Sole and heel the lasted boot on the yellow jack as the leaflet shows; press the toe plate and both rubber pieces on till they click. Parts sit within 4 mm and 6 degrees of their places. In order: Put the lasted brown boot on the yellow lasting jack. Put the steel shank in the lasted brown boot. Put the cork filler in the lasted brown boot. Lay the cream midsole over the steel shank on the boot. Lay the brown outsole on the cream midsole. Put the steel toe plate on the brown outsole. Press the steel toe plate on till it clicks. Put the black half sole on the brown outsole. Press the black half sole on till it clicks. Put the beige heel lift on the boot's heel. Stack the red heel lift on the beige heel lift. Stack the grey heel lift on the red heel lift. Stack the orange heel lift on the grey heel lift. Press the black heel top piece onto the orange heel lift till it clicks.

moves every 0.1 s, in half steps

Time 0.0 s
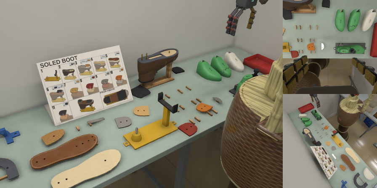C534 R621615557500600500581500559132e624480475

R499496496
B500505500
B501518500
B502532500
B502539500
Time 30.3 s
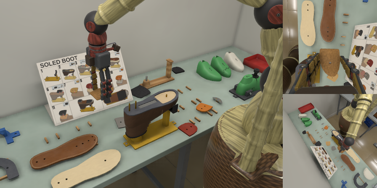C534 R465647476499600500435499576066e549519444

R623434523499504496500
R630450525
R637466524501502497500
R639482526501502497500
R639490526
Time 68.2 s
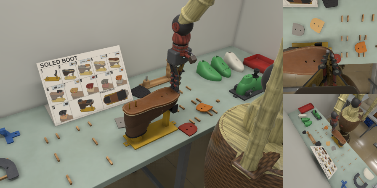C534 R542657498500600500583499556000e586506448

R504522499
R504524499
R504526499
R504524499
R504514499
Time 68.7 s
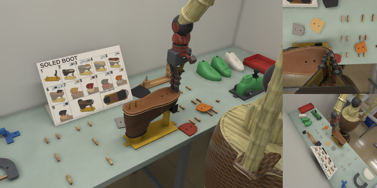C534 R542657498500600500583500556000e585507449

R504506499
R504504499
R504504499501500502500
hold
hold
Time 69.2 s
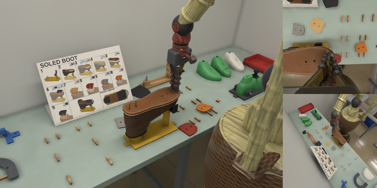C534 R542657498500600500583500556000e586507449

R504480500
R500458506500502500500
R485452533500512500500
R466466564502524499540
R447488594501540497540
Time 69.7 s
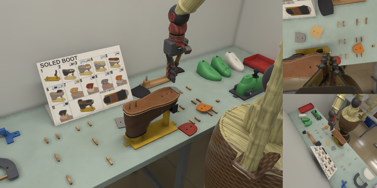C534 R537649507500600501589499545000e586505449

R437506608503552497540
R438524610506562498540
R443540600508570497540
R450554589508572499540
R453566581509572501540
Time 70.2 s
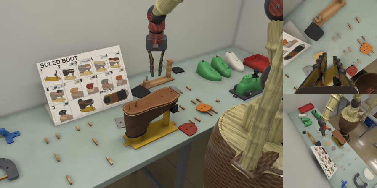C534 R521660535505600502599495487024e570519470

R457572580511572500540
R458576582511572500540
R454580583511568502540
R455582580511564502540
R462578569511552502540
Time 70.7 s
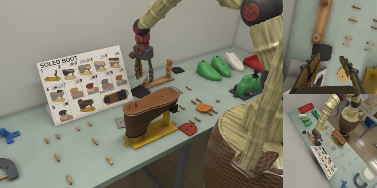C534 R509681556509599505573497432069e556542488

R469572556510540503540
R482562532508524504540
R494550513505512502534
R501526502503504503500
hold
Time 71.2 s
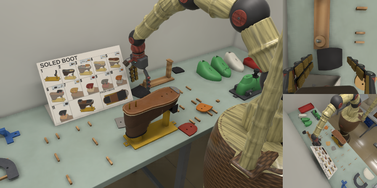C534 R505695563509599507561500421113e550557495

hold
hold
R499522498
R496544495
R500550496
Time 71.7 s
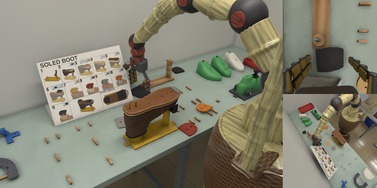C534 R504701562509599507561500421116e549560496

R502536499
R506518500
hold
hold
R502496499501500502476
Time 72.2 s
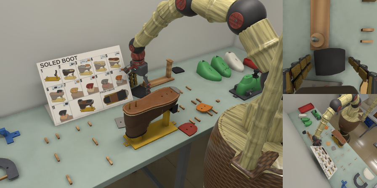C534 R505705562509599508561501421116e548564497

hold
R502496499
hold
hold
hold
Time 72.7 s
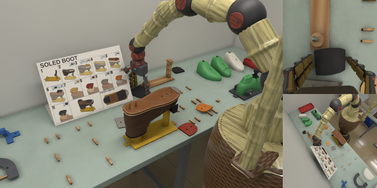C534 R505705562508599508561501421104e548564497

hold
hold
hold
hold
hold
hold
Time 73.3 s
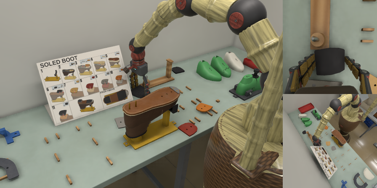C534 R505705562508599508561501421095e548563497

R504476499
R504450499
R502422499500496500500
R502404499497490499500
R502384499497482499500
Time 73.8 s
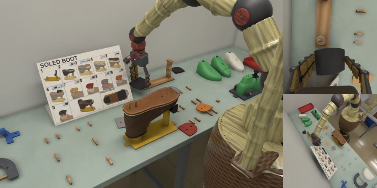C534 R505688562508599508565501424095e551554494

R503370501496478500500
R502360499496472500500
R502358499496468500500
R502360499496466500500
R502360499493464498500
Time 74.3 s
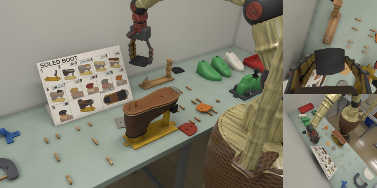C534 R505653562506600507583499445095e558534485

R504360494493460498500
R510364481494458500500
R521386447494458500500
R533414411494458500500
R542450387496456500500
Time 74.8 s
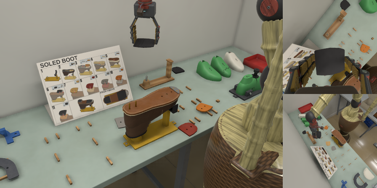C534 R509625549503600505598498481095e568517472

R546478375496456500500
R546494370494456500500
R545498373494456500500
R547498372494458500500
R547500372494460500500
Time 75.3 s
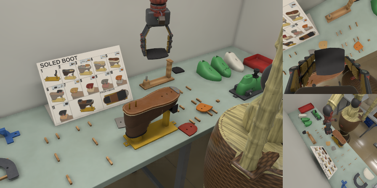C534 R521624515501600503598498520095e583503449

R547508372496462500500
R544524377496464501500
R535562404494468502500
R524594438494470500500
R511606472496476500500
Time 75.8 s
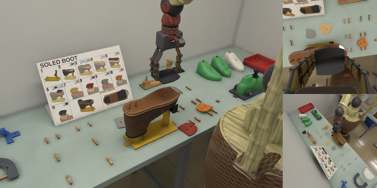C534 R529639490500600501587499549095e590501437

R504596492498482501500
R503576497498488501500
R505556496499492503500
R505526496
R506506498
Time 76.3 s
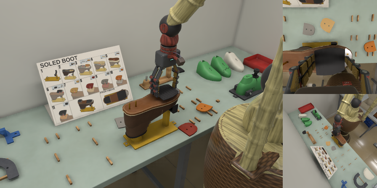C534 R529655490500600500583501556095e582507445

R504496499501500502497
R503498501500500500506
hold
R502496499500500500504
hold
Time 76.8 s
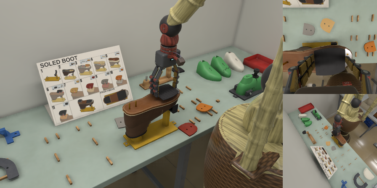C534 R529655490499600500583501556097e582507445

R504496499
hold
R503498501500500500504
hold
R502496499
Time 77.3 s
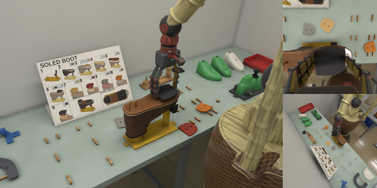C534 R529655490500600500583501556098e582507445

hold
hold
R504500499
R504504499
R502508499
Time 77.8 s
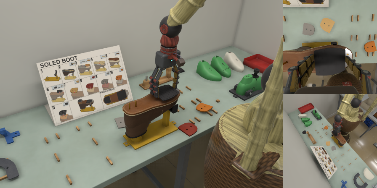C534 R529656490500600500583500556098e582507445

R503510501
R503508501
hold
hold
R504498499500500500510
R504498499500500500507
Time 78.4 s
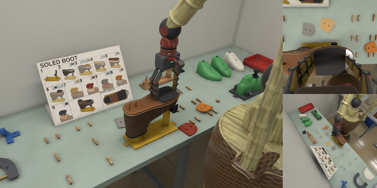C534 R529658490500600500583500556098e581508446

hold
hold
hold
hold
hold
hold
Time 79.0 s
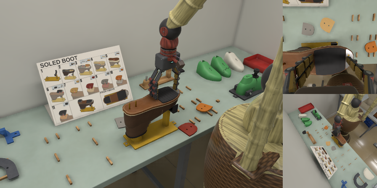C534 R529658490500600500583500556105e581508446

R513480500
R523468498500500500460
R519472499500500500460
R510488498500500500460
hold
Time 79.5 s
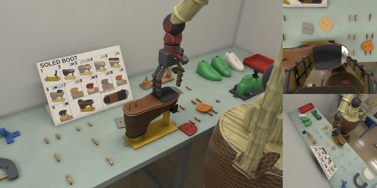C534 R532654489500600500583500556104e584506443

hold
R502498499500500500460
R504496499500500500460
R504496499500500500460
R503498501500500500463
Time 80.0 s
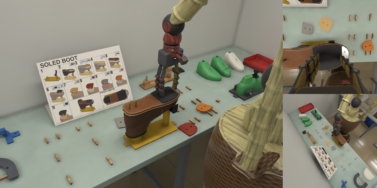C534 R532654489500600500583500556063e584506444

R503498501
hold
hold
hold
hold
hold
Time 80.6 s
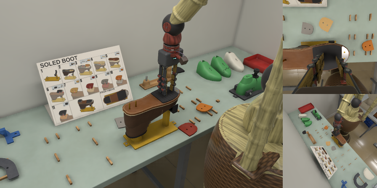C534 R532654490500600500583500556040e584506444

R502504499
R502510499
R504510499
hold
R504502499
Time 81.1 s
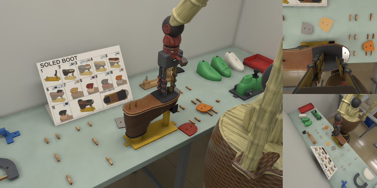C534 R532655490500600500583500556040e583506444

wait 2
R504508499
R504516499
R504522499
R504526499
hold
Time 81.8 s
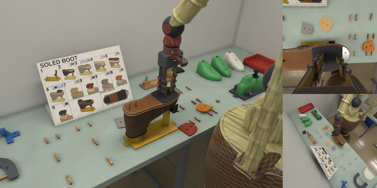C534 R532656490500600500583500556040e582507445

hold
R503514501
R504506500
R504502499
R504502499
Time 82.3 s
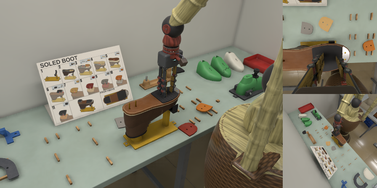C534 R532656490500600499583500556040e583507445

hold
hold
R503478501
R496456508500498500500
R476452534501488502500
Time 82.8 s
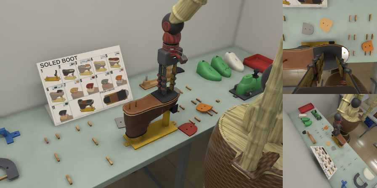C534 R531652490500600500583500556040e585505443

R453470562500474500540
R433502584500456500540
R426534593500442500540
R437572578502432499540
R455602557503426501540
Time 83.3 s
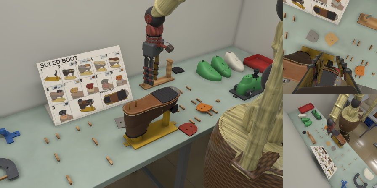C534 R515656511501600499552500585042e570514459

R473622536501426504540
R481624528501430504540
R485616523503444503540
R489600517503458503532
R495572508503474503500
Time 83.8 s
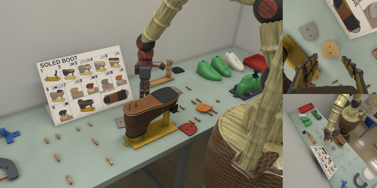C534 R508687519501600499499501600083e555535474

R501548502503488501500
R504524499
R504510499
R502502499501500502500
hold
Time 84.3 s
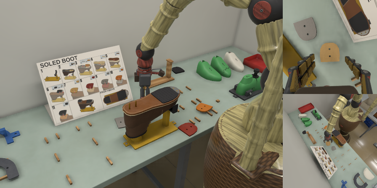C534 R508695519500600500494500600097e553540476

hold
hold
R504520499
R504542499
R504548499
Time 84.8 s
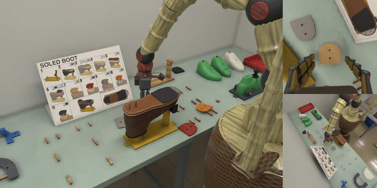C534 R508701519500600500494500600097e551543478

R503536501
R504518499
R504504499
hold
R502496499501500502475
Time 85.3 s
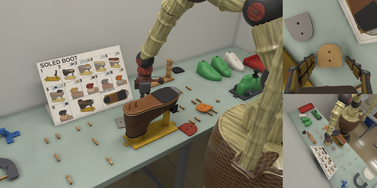C534 R508705519500600500494500600097e549547479

hold
hold
hold
hold
hold
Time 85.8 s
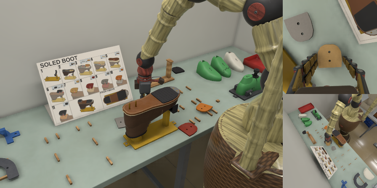C534 R508705519499600500494500600080e550546479

hold
hold
hold
hold
hold
R504498499498500501496
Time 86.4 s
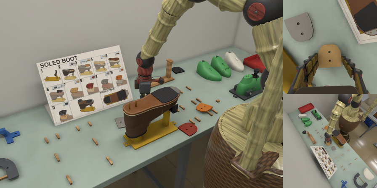C534 R508705519499600500494500600076e550546479

hold
hold
hold
R504498499500500500500
hold
hold
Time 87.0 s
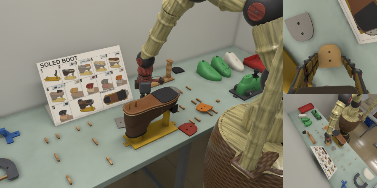C534 R508705519499600500494500600075e550546479

R502474499
R502448499
R501418502500496500500
R504402499500492500500
R502380499500486500500
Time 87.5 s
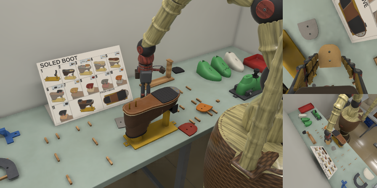C534 R508687519499600501490499599075e555536475

R502364499499482498500
R502356499499480498500
R501358491499476498500
R494372462497474499500
R488392428498474501500
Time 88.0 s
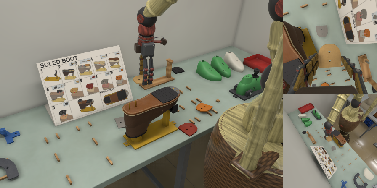C534 R507653514499600500469499595075e567516461

R482432394500474500500
R478466372499474498500
R475490362497476499500
R474496367498478501500
R479498380498482501500
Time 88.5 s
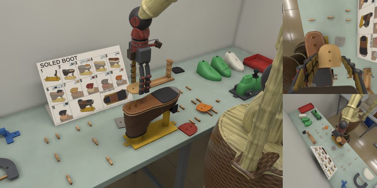C534 R500647481500600502450498586075e571508443

R485498397498486501500
R490500425496490501500
R494502449
R497502475
R501502491
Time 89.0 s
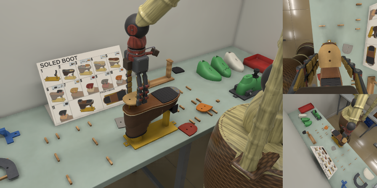C534 R498647466499600500445499583075e571507437

hold
hold
hold
R502500499
R502504499500502500500
R502510499
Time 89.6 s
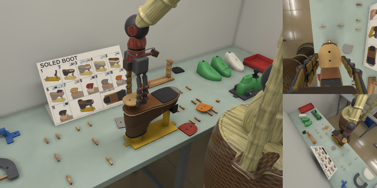C534 R498648466499600500445500584075e570508437

R502514499
R502516499
R502516499
R504516499
R504518499
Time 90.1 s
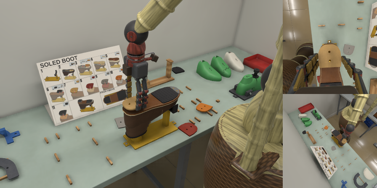C534 R498654466499600500446500584075e567510438

R504518500
R503514501
R502508499
hold
hold
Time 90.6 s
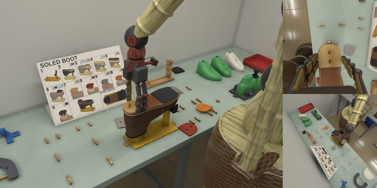C534 R498657466499600500446500584075e565511439

hold
R504498499500500500513
hold
hold
hold
hold
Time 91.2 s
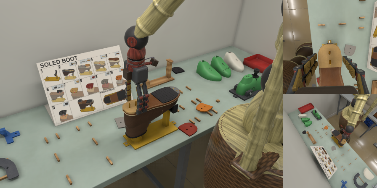C534 R498658466499600500446500584087e565511439

R503496501
hold
hold
R502484499
R504462500
